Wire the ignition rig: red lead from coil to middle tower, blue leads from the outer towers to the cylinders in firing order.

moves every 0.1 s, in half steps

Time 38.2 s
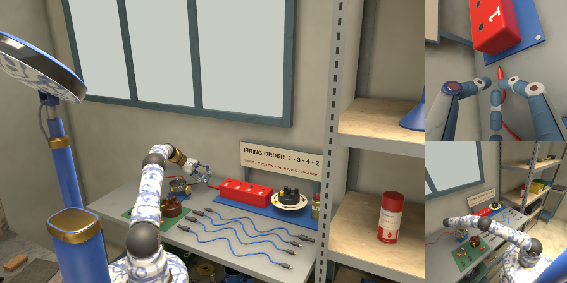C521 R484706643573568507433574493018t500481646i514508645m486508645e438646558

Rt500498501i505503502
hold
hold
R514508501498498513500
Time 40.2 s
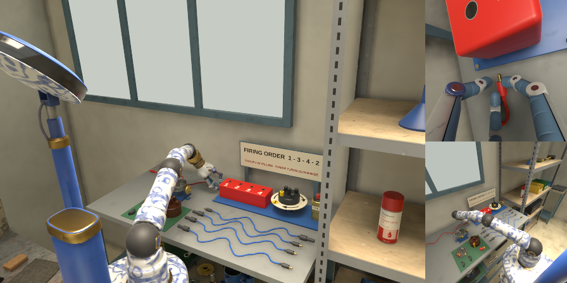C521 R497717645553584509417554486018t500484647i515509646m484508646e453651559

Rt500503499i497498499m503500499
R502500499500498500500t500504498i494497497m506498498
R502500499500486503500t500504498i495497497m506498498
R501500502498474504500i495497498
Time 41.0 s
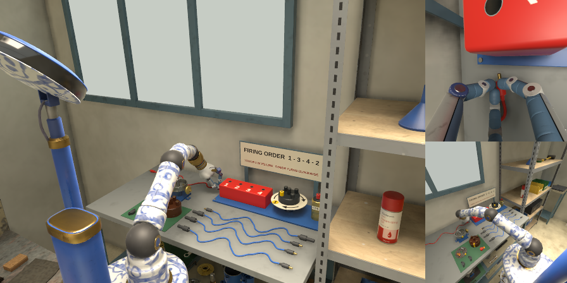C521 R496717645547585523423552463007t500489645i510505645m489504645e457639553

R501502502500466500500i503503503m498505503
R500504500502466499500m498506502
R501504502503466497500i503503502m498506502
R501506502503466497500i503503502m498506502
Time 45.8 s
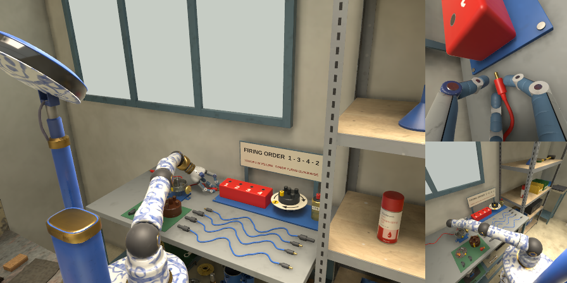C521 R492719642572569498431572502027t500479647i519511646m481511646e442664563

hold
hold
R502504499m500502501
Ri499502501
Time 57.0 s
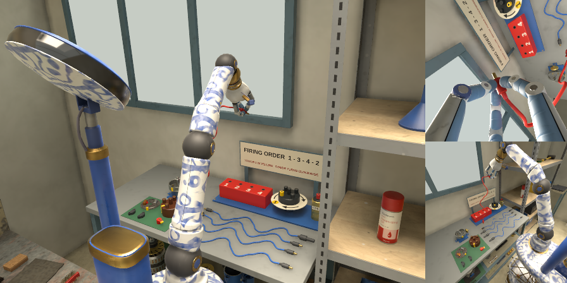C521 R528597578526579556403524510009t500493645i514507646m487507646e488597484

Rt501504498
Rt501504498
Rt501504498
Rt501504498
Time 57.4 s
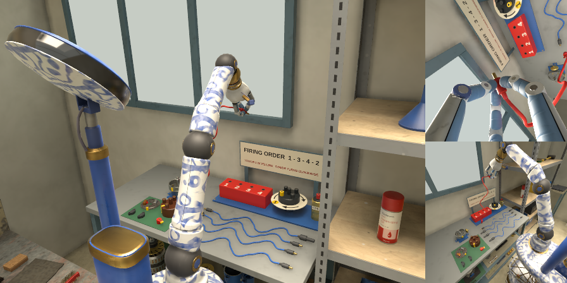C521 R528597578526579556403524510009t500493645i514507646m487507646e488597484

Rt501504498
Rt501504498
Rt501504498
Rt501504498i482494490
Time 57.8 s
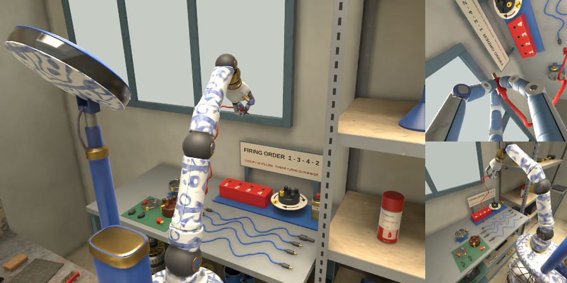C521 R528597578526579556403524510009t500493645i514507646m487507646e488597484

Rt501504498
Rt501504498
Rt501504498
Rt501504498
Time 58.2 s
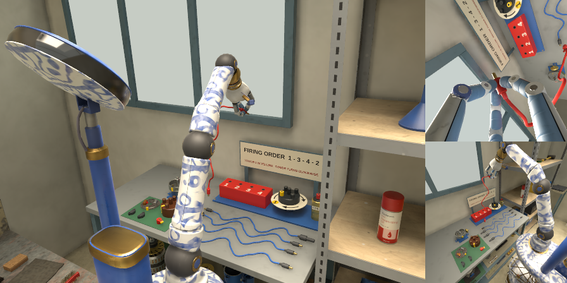C521 R528597578526579556403524510009t500493645i514507646m487507646e488597484

Rt501504498
Rt501504498
Rt501504498
Rt501504498
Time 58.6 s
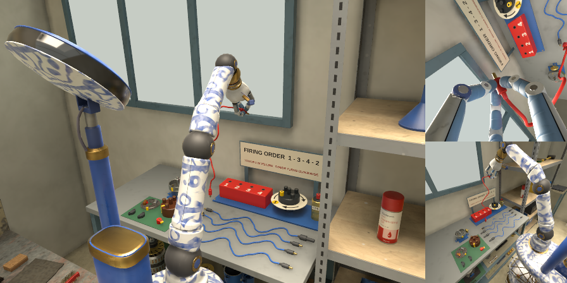C521 R528597578526579556403524510009t500493645i514507646m487507646e488597484

Rt501504498
Rt501504498
Rt501504498
Rt501504498
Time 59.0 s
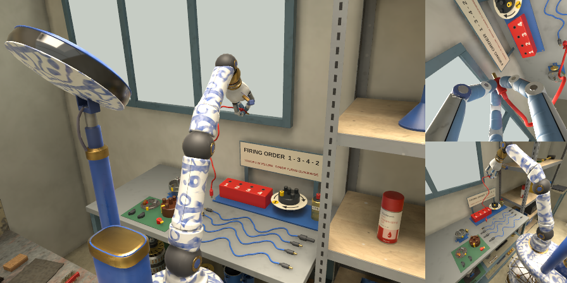C521 R528597578526579556403524510009t500493645i514507646m487507645e488597484

Rt501504498
Rt501504498
Rt501504498
Rt501504498
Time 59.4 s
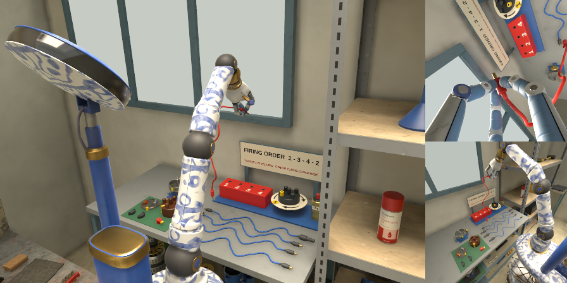C521 R528597578526579556403524510009t500493645i514507646m487507645e488597484

Rt501504498
Rt501504498
Rt501504498
Rt501504498
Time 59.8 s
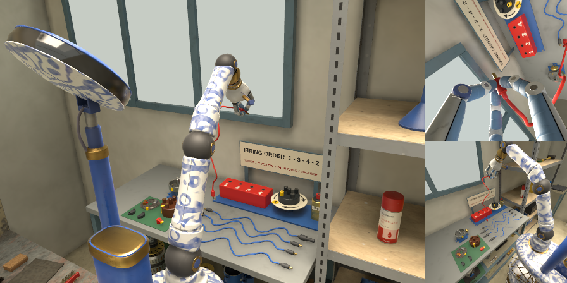C521 R528597578526579556403524510009t500493645i514507646m487507645e488597484

Rt501504498
Rt501504498
Rt501504498
Rt501504498
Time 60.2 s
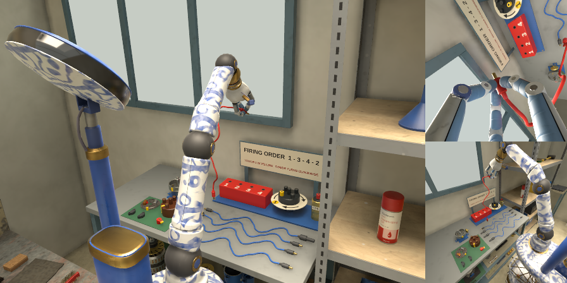C521 R528597578526579556403524510009t500493645i514507646m487507645e488597484

Rt501504498
Rt501504498m511495494
Rt501504498
Rt501504497i481494489
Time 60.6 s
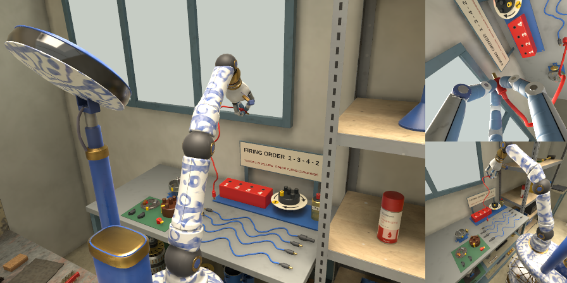C521 R528597578526579556403524510009t500493645i514507646m487506645e488597484

Rt501505497
Rt501505498
Rt501505498
R500500500t501504498i483495491m511497495
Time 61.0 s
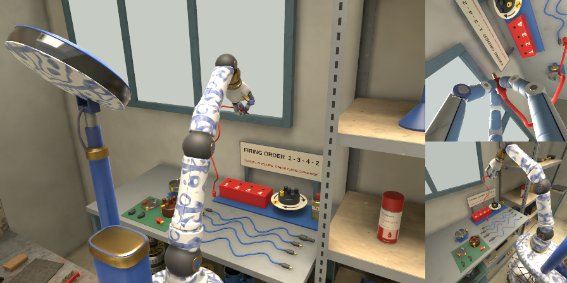C521 R528597578526579556403524510009t500493645i514507646m487506645e488597484

R506516500t501504498i484495491m510497495
R511536501t501503499i485496493m509498496
R517556501t501503499i486496493
R521572500t501503499
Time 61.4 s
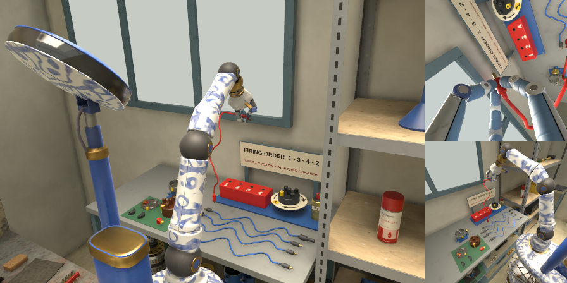C521 R530604579526579556404524510010t500492645i514507646m487507645e487596479

R524586500t501503498i486496493m508498496
R524592497t501502498
R527594495505506509500t501502499
R532594494509514519500t501502499i487496493
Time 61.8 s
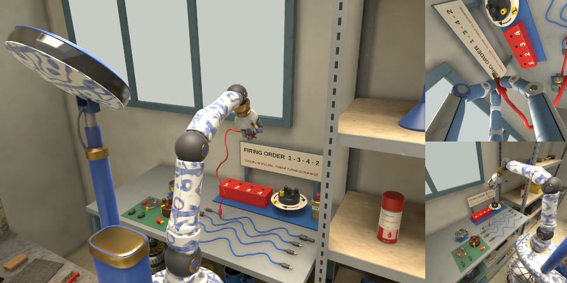C521 R536626579524579557403520513010t500492645i515507646m487507645e484594473

R537594491513522531500t501502499m508498497
R540590492516528537500t501502499
R546586489515532542500t501502499
R552584489515534545500t501502499
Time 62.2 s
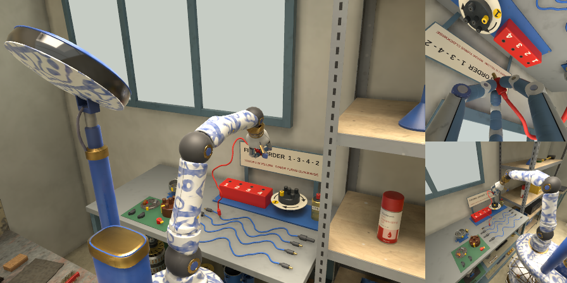C521 R545645577514578561407490534010t500492645i515507646m487507646e487594472

R557582490515534548500t501502499
R560580493515534548500t501502499
R564576497514532546500t501502499
R567574500511530546500t501502499
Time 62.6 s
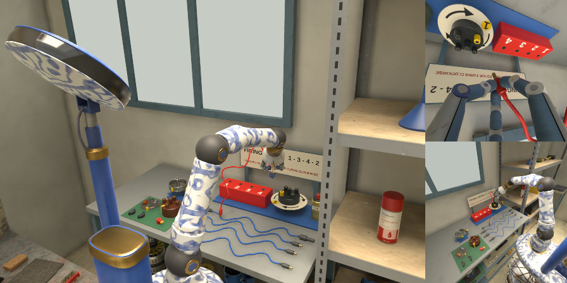C521 R558662576503574567427456553010t500492645i515507646m487507646e498598477

R569572503510530545500t501502499
R570568511507528542500t501502499
R563560517506520532500t501502499
R555552521504512520500t501502499
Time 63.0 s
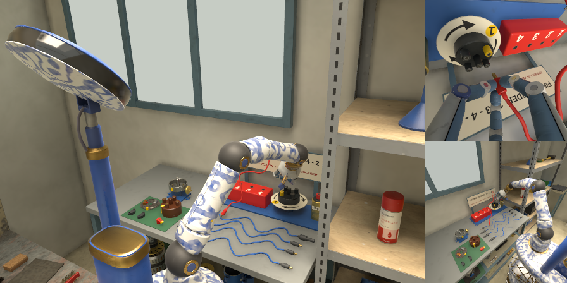C521 R572675579495571570452437561010t500492645i515507646m487507646e515607483

R541540523502506509500t501502499
R528530523t501502499
R514516517t501502499
R505506506t501502499
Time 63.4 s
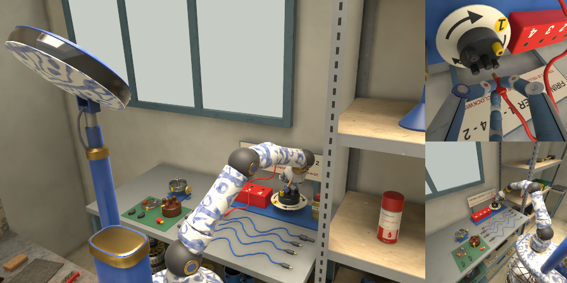C521 R577681583494571570454435561010t500492645i515507646m487507646e522614487

R500500500t501502499
Rt501502499
Rt501502499m508497496
Rt501502499
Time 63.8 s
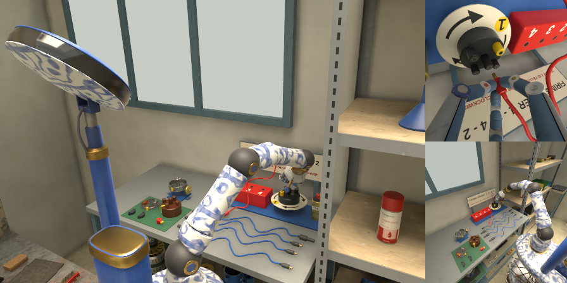C521 R577681583495571571454435561010t500492645i514507646m487507645e522614487

Rt501502499
Rt501503499m508498497
Rt501503499
Rt501503499
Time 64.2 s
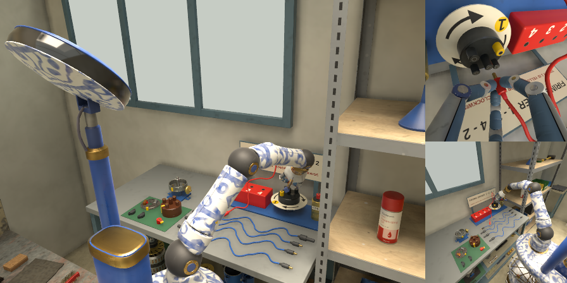C521 R577681583495571571454435561010t500492645i514507646m487507645e522614487

Rt501502499i486496493
R501504502t501502499
R504510505498502501500t501502499
R505514506t501502499
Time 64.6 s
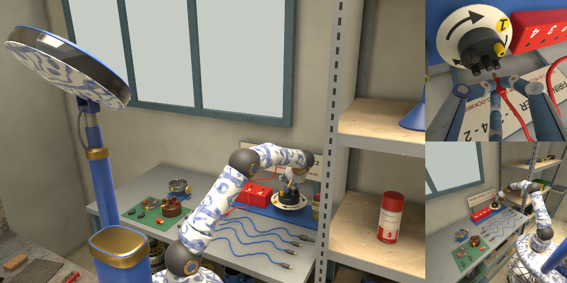C521 R578682584495571570455436562010t500492645i514507646m486506645e522615488

R505514506t501502499
R504508505501502502500t501502499
Rt501502499
Rt501502499
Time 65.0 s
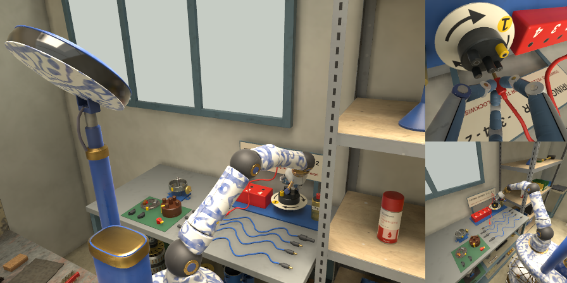C521 R578684585495571570456435562010t500492645i514507646m486506645e523616489

Rt501502499
Rt501502499
R499500498496498498500t501502499
R499500496495496497500t501502499
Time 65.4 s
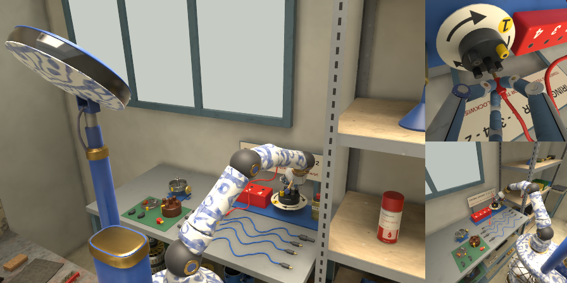C521 R578684584495572569455436563010t500492645i514507646m486506645e523616489

R497500497495496497500t501502499
Rt501502499
R500504500t501502499
R500508500t501502499
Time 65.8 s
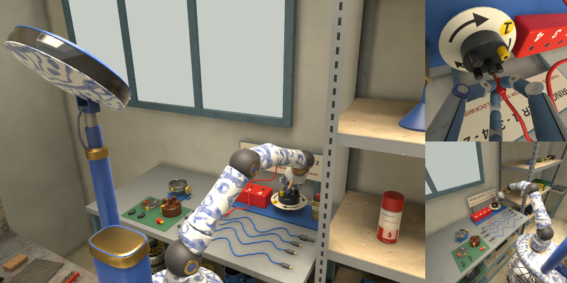C521 R578685584495573568453438563010t500492645i514507646m486506646e523616490

R500510500t501502499
R500510500t501502499
Rt501502499i487496493
R500506500t501502499i487495493
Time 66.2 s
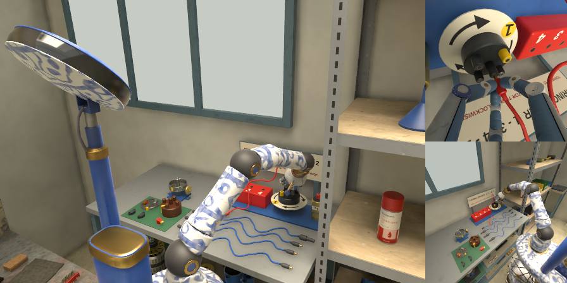C521 R578686584495573568453438563010t500493645i514508646m486507646e523617490

Rt501502499i488495494m509498496
Rt501502499
Rt501502500
Rt501505497i483492490m514496493
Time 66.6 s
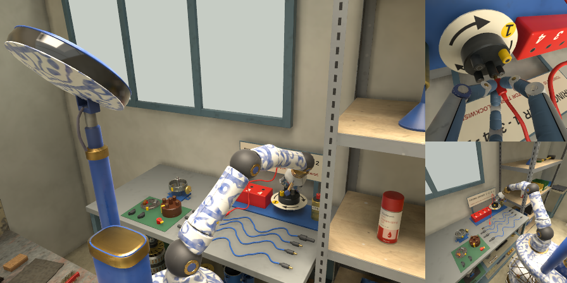C521 R578686584495573568453438563010t500493645i514507646m486507645e523617490

R498506501t501507497i482491489m516495492
R498508501t501506497i481491489
R498508501t501505497
R498506501t501505497m515494492
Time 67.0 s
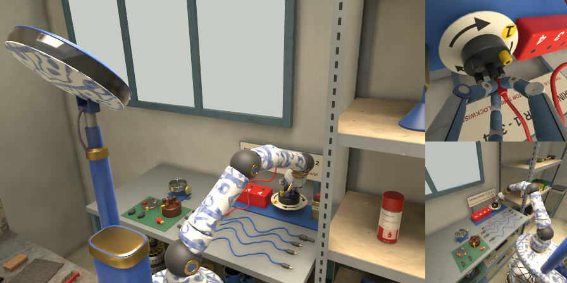C521 R578687584495573568454438563008t500494645i514507646m487507645e523617490

Rt501505497
Rt501505497
Rt501505497
Rt501505498i481491488
R497506503t501505498
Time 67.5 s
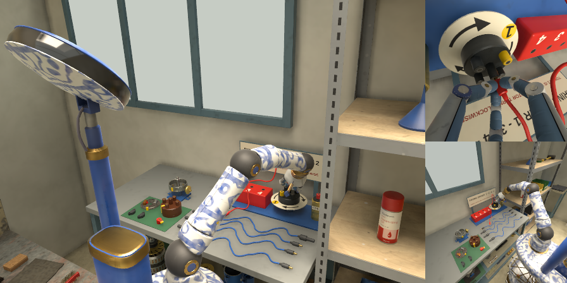C521 R578687584495573568454438563008t500494644i513507645m487507645e523617490

R497508503t501505498
Rt501505497
Rt501504497
Rt501504498
hold
R498508501
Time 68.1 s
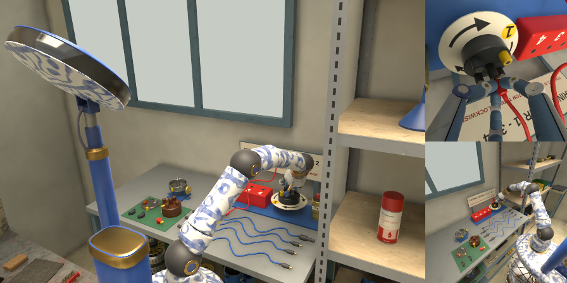C521 R578687584495573568454438563008t500494644i513507645m487507645e523617490

hold
R497510503
R498512504
Rt501504498i481491488
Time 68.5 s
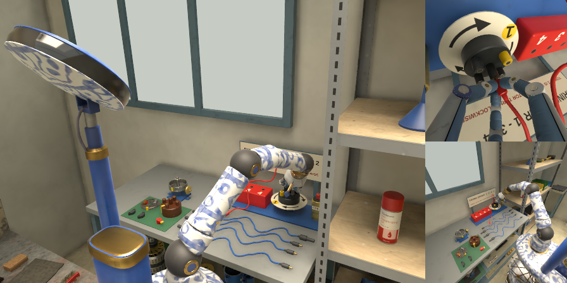C521 R578687584495573568453438563008t500494644i513507645m487507645e523617490

Rt501504498i481491489
R497510503t501504498i482491489m516494492
Rt501503499
Rt501503499
Rt501506497i478489485m520492489
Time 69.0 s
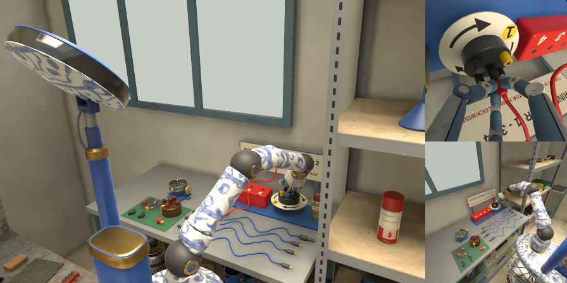C521 R578688584495573568453438563008t500494644i513508645m487507645e523617490

R498506501t501515491i469483475m530487479
R498504501t501514491i473485479m526488482
R498500501t500504498i490495495m509496496
R498498501t500499500i501501500m499501500
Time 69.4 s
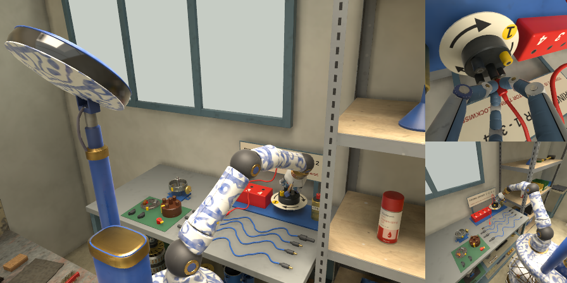C521 R578687584495573568454438563008t500495644i513507645m487506645e523617490

Rt500498500i501501500m498501500
R498498501498502501500t500497500i501501500m498502500
R498496501492510507500t500497500i501501500m498502500
R498494504486518512500t500495500i503502500m497503500
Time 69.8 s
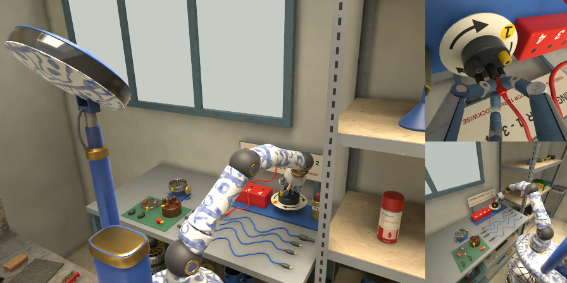C521 R578687584495576565459439568014t500491644i515509646m484508645e523617491

R497492505483524514500
R498492507483524514500t500496501
R497492505482524516500t500493502m500500501
R498492507482524516500t500493502i500500501
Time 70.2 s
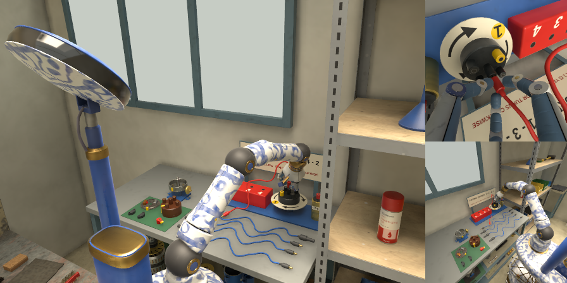C521 R577686585497582557476444579021t500486645i518510646m482510645e519618496

R498492507482524516500i499500501m501500501
R498494504483522514500
R500496503491514508500t500499500
Rt500499500
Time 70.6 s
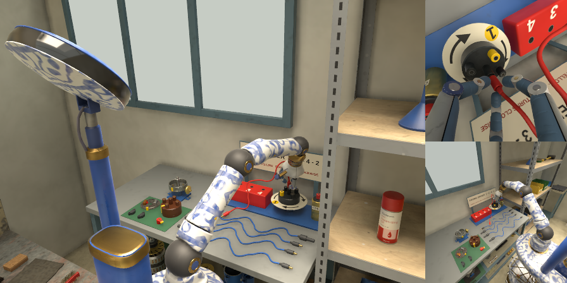C521 R577685586497588548493452587024t500481646i517510647m483510646e519621501

R500498500500500500500
Rt500502500i498499500m502499500
Rt500504500i496497500m504498500
Rt500504500
Rt500504500i496497500m504498500
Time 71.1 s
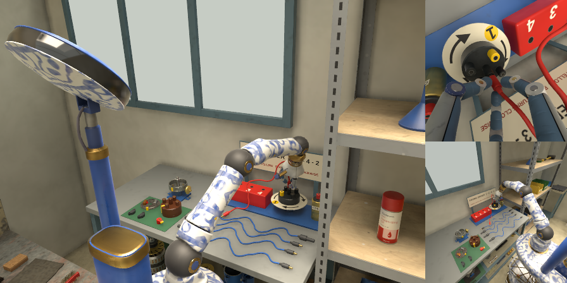C521 R577685586496588548493452587017t500484646i514508647m486508646e519621502

Rt500504500i500500499m504498500
Rt500501500i501500500m504497500
Rt500505498i492495496m507496497
Rt500513493i480488489m517490489
Rt500520488i472484481m525486481
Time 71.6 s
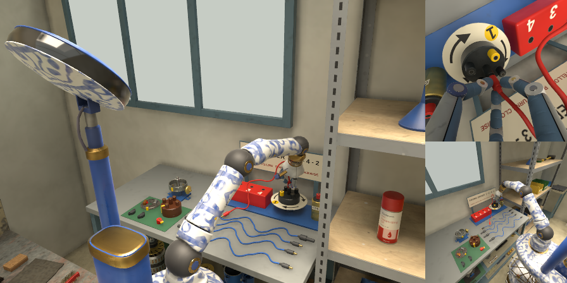C521 R577685586497588548493452587013t500486646i513507646m488507647e519621501

hold
R500500500
Ri474487483m524488483
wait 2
R500504500
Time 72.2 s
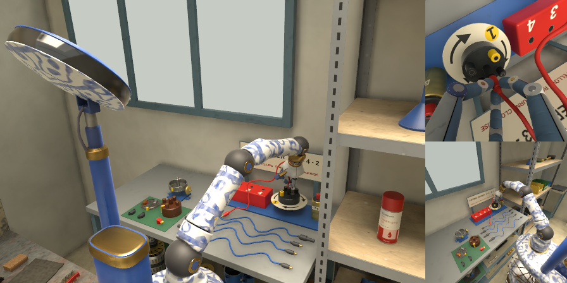C521 R577685586497588548493452587011t500487645i512507646m488506646e519621501

R499510498
R499514498t500519489i473485481m526487481
R500518500t500521487i470483477m529485477
R500522500t500523485i468481473m531482473
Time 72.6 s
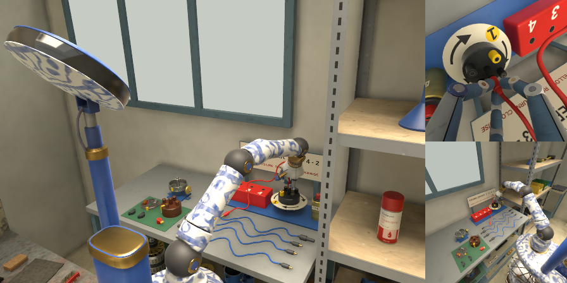C521 R577686585497587549493451587010t500489644i512508646m489507646e519621501

R500524500t500523485i467480471m533481472
R500526500i467479471
R500526500m533482472
R500528500t500523485m532481473
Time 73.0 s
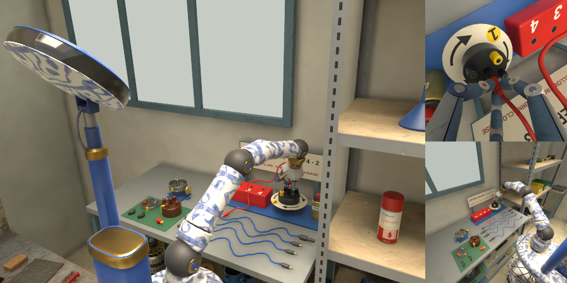C521 R577687585497587549493451587010t500490644i511509646m488508646e519621501

R500532500
R500532500
hold
hold
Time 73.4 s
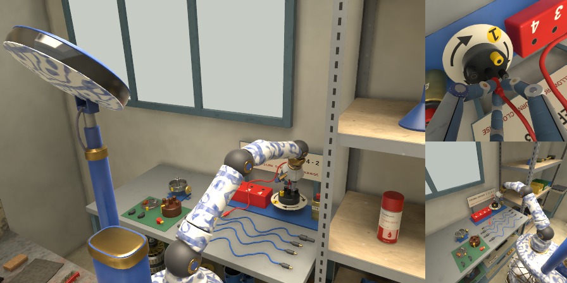C521 R577687585497587550493450587010t500492643i511511646m488509646e519621501

R500520500
R500512500
R500502500
R499494498
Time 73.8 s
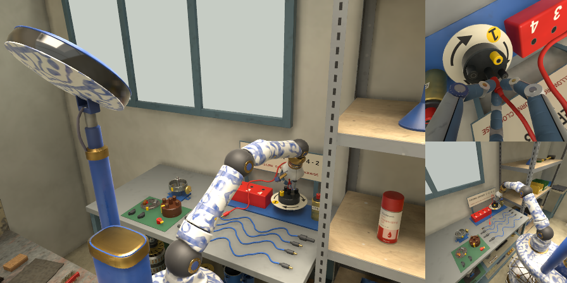C521 R577687585497587549493451587010t500491644i511510646m487508646e519621501

R499492498
R499492498t500523484i468479472
R499492498
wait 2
R499496498t500513493i482489489m518491489
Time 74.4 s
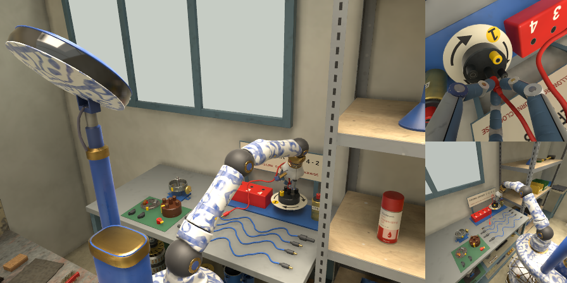C521 R577687585497588548493452588010t500489645i511508646m487506646e519621501

R500498497t500501500i499500500m501500500
R500496497t500499500i501500500m499500500
R499494496t500499500i501501500m499501500
R499480490t500499499i501500499m499501499
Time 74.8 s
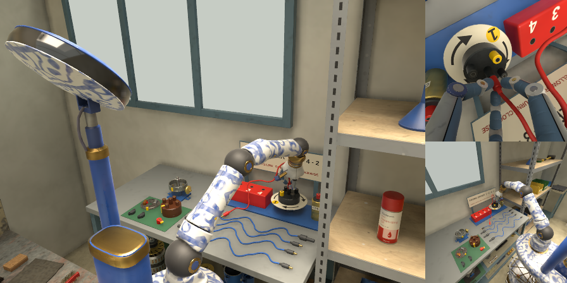C521 R577686585497588548493452587015t500487645i513509647m485507647e519621501

R500466482t500498499i502501499m499501499
R498452473t500496500i503501500m498501500
R492438467498502501500t500495501m498501500
R477422462492508509500t500494502i504501501m497502501
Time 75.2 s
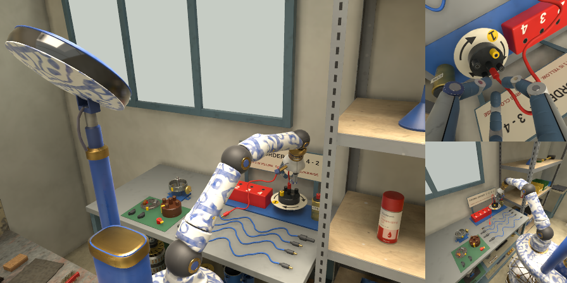C521 R576674579496588547495452588020t500483645i516510646m484509646e516616497

R460412463486516517500
R437424476477524525500t500497501
R419442489471532531500m499501500
R410470506467536532500
